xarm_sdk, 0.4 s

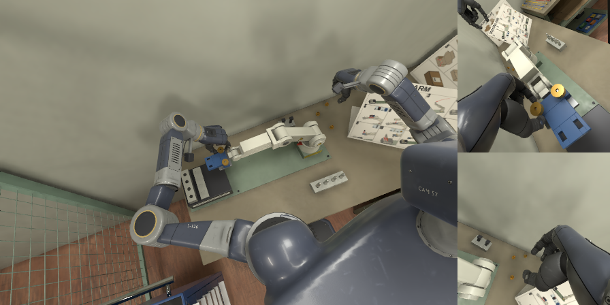R 475 -216 363, 1 0 -100, 99 -17 1, 19, tips 14 23 124, 15 71 126, 7 43 74, -9 40 66, -22 39 59. L 478 249 281, 0 0 -100, 16 99 0, 16, tips 17 -26 124, 15 -69 125, 6 -45 63, -11 -42 56, -22 -42 51. Base. Camera 98 245 1065, 41 -3 -91, -34 -93 -13
right.set_servo_cartesian([474.5, -215.6, 363.3, 179.7, -0.1, 80.5])
right.set_gripper_position(165)
right.move_thumb(14.4, 23.4, 124.0)
right.move_index(14.9, 71.0, 125.6)
right.move_middle(6.5, 43.1, 74.2)
right.move_ring(-9.5, 39.8, 65.6)
right.move_little(-21.7, 38.9, 59.1)
left.set_servo_cartesian([477.7, 248.9, 281.4, 179.8, -0.2, 170.5])
left.set_gripper_position(142)
left.move_thumb(16.6, -25.8, 124.0)
left.move_index(14.9, -68.9, 125.4)
left.move_middle(6.4, -44.7, 62.6)
left.move_ring(-10.6, -42.5, 56.2)
left.move_little(-22.0, -42.0, 50.9)
base.move(0.0, 0.0, 0.0)

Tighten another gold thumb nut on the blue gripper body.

right.set_servo_cartesian([473.8, -215.1, 363.9, 179.6, -0.1, 80.4])
right.set_gripper_position(164)
right.move_thumb(14.5, 23.2, 124.0)
right.move_index(14.7, 70.9, 125.6)
right.move_middle(5.7, 43.2, 74.5)
right.move_ring(-9.5, 39.8, 65.3)
right.move_little(-21.4, 39.2, 58.6)
left.set_servo_cartesian([476.3, 249.5, 281.9, 180.0, 0.0, 215.6])
left.set_gripper_position(157)
left.move_thumb(15.6, -24.3, 124.0)
left.move_index(14.9, -68.7, 125.4)
left.move_middle(6.4, -44.0, 69.2)
left.move_ring(-10.5, -41.3, 61.9)
left.move_little(-21.3, -39.5, 57.1)
